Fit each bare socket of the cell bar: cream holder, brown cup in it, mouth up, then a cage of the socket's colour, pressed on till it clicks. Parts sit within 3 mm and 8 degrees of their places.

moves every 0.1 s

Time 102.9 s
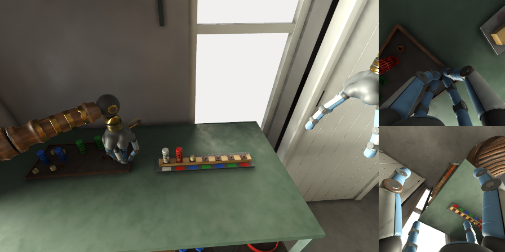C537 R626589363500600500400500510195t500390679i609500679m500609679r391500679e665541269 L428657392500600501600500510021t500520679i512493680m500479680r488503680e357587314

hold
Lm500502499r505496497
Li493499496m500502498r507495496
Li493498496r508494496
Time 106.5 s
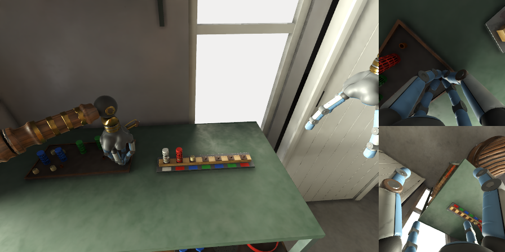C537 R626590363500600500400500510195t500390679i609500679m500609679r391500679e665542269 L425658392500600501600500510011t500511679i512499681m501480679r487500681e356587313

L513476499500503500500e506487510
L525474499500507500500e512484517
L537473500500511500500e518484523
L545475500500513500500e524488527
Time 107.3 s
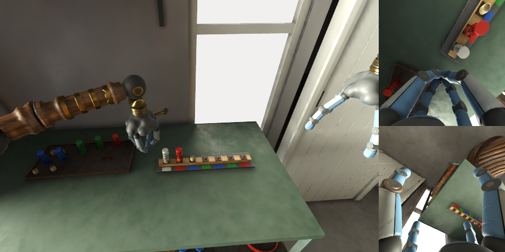C537 R626590363500600500400500510195t500390679i609500679m500609679r391500679e665541269 L457638392500600501598500479011t500511679i512499681m501480679r487500681e373575331

L549482499500514499500e536493526
Re499500504 L550482500500513500500e539490525
L550485500500513500500e540492524
L550489500500513499500e541495523
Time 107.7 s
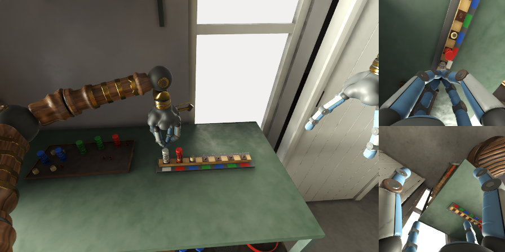C537 R626590363500600500400500510195t500390679i609500679m500609679r391500679e665542269 L480631393500600500591500460011t500511679i512499681m501480679r487500681e389571342

L550495499500513499500e542499520
L544506499500513500500e538502517
L536518499501511500500
L525527499501510499500
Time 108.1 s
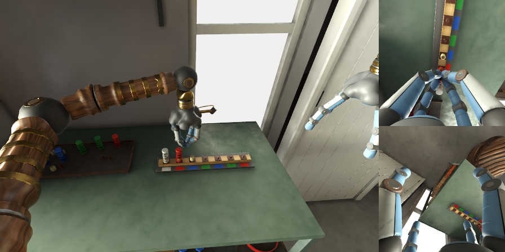C537 R625590363500600500400500510195t500390679i609500679m500609679r391500679e664541269 L499633393499600500582500443011t500511679i512499681m501480679r487500681e405572349

L516532499500509499500
L508530499500506499500
L503525499501503499500e503514500
L500517499e502509500
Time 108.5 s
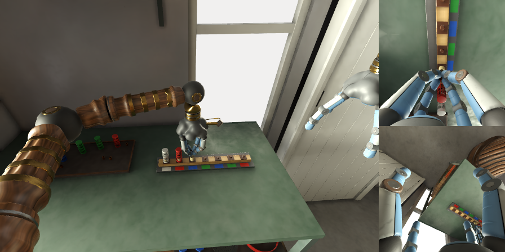C537 R625590363500600500400500510195t500390679i609500679m500609679r391500679e664541268 L505647393500600500576500435011t500511679i512499681m501480679r487500681e409579350

L499509499e501504500
L499504499e501503500
hold
hold
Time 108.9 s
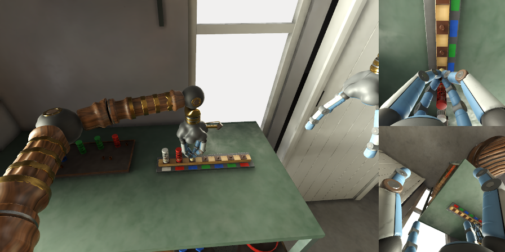C537 R625590363500600500400500510195t500390679i609500679m500609679r391500679e664541268 L505649393500600500576500435011t500511679i512499681m501480679r487500681e409580350

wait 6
L498499499
hold
hold
hold
L499500498
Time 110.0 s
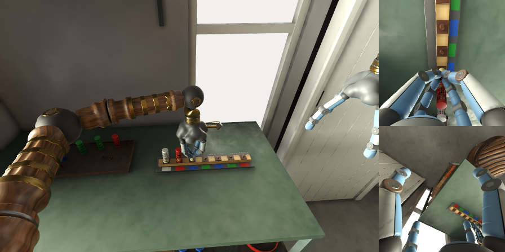C537 R625590363500600500400500510195t500390679i609500679m500609679r391500679e664541268 L504649393500600500576500435011t500511679i512499681m501480679r487500681e408580350

L500502497
L501503497
L501503498
L499503499
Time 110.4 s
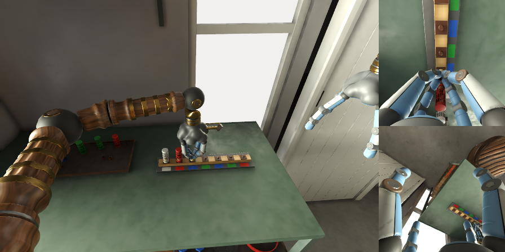C537 R625590363500600500400500510195t500390679i609500679m500609679r391500679e664541268 L505651392500600500576500435011t500511679i512499681m501480679r487500681e409581350

L499503499
L499503499
L499499499
hold
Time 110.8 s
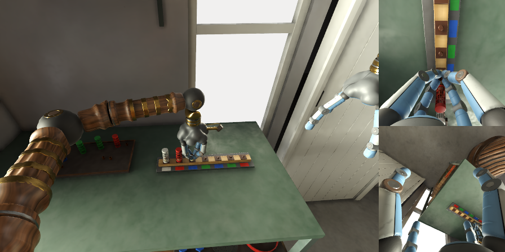C537 R625590363500600500400500510195t500390679i609500679m500609679r391500679e664541269 L505651392500600500576500435011t500511679i512499681m501481678r487500680e409581350

hold
hold
hold
hold
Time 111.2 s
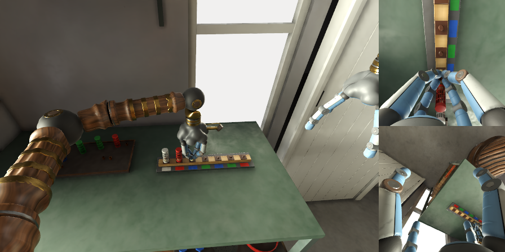C537 R625590363500600500400500510195t500390679i609500679m500609679r391500679e664541269 L505651392500600500576500435011t500511679i512499681m501481678r487500680e409581350

hold
L498500500
hold
L498501500
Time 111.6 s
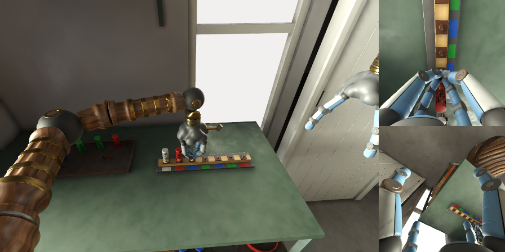C537 R625590363500600500400500510195t500390679i609500679m500609679r391500679e664541269 L505651393501600500576500435011t500511679i512499681m500481678r487500680e409581350

hold
L498500499
L498500498
L498501498
L499501498
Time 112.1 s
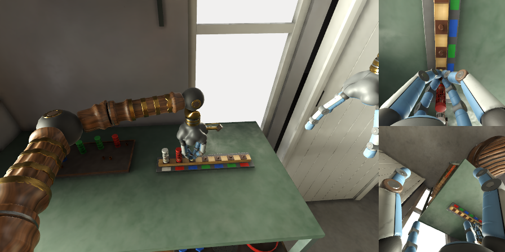C537 R625590363500600500400500510195t500390679i609500679m500609679r391500679e664541269 L505651392501600500576500435011t500511679i512499681m501481678r487500680e408582350

L500501498
hold
L500501499
hold
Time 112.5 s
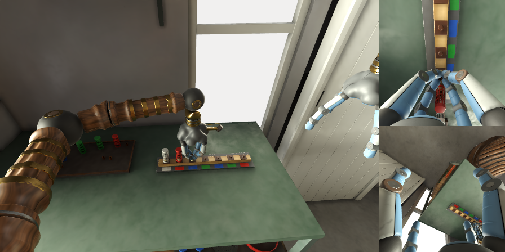C537 R625590363500600500400500510195t500390679i609500679m500609679r391500679e664541269 L505651392500600500576500435011t500511679i512499681m500481678r487500680e409582350

L500500500
hold
L499501500
L498501500
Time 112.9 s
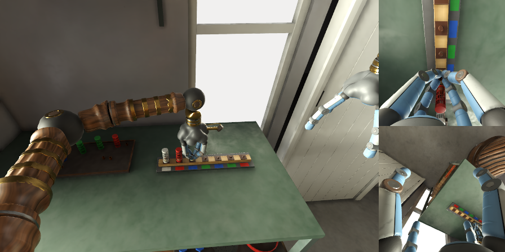C537 R625590363500600500400500510195t500390679i609500679m500609679r391500679e664541269 L505651392500600500576500435011t500511679i512499681m500481678r487501680e409582350

hold
L498501500
L498501500
L498500499
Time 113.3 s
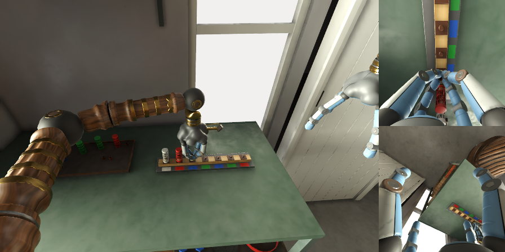C537 R625590363500600500400500510195t500390679i609500679m500609679r391500679e664541269 L505651393500600500576500435010t500510679i512500681m500481678r487501680e409582350

Lt500495498i489499494m500507497r512498494
Lt500493496i485499491m500511494r516498491
hold
Lr514497492
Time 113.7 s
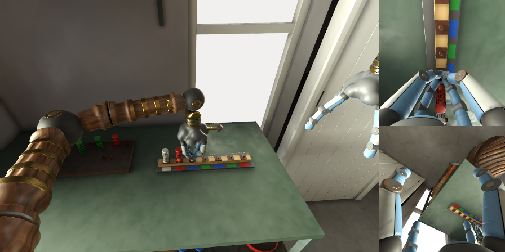C537 R625590363500600500400500510195t500390679i609500679m500609679r391500679e664541269 L505651393500600500576500435007t500508677i510500680m501481678r489503680e409582350

Lr514496492
hold
L499501499m499511494r514495492
hold
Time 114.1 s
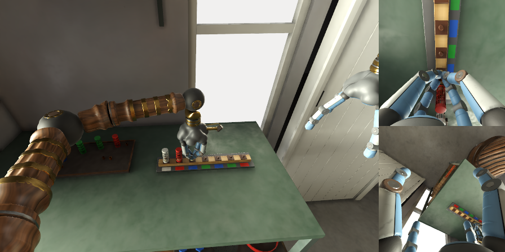C537 R625590363500600500400500510195t500390679i609500679m500609679r391500679e664541269 L505651393500600500576500435007t500508677i510500680m501481678r489503680e409582350

L499502499
hold
L498502499
hold
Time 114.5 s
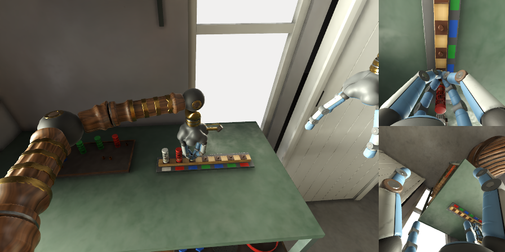C537 R625590363500600500400500510195t500390679i609500679m500609679r391500679e664541269 L505652392500600500576500435007t500508677i510501679m501481678r489502680e409582350

hold
L499499499t500496498i487498493r514494492
hold
hold
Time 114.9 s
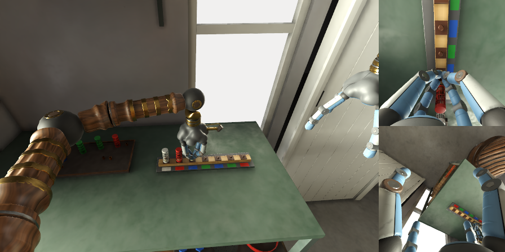C537 R625590363500600500400500510195t500390679i609500679m500609679r391500679e664541269 L505651392500600500576500435007t500508678i511500680m501481678r489502680e409582350

hold
L499499499
hold
Lt500497498i487497492m499512494r514493492
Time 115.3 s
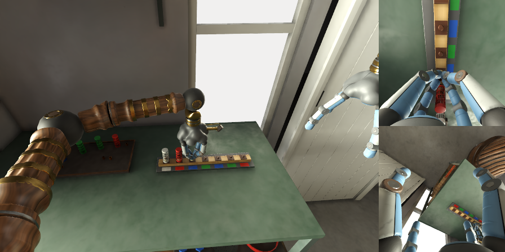C537 R625590363500600500400500510195t500390679i609500679m500609679r391500679e664541269 L505651392500600500576500435007t500508678i511500680m501481678r489502680e409582350

Lr513493492
Lt500498498i488496492
Lt500500499i495497497m499506497r505495497
Lt500502500i503498501m500501500r497498501
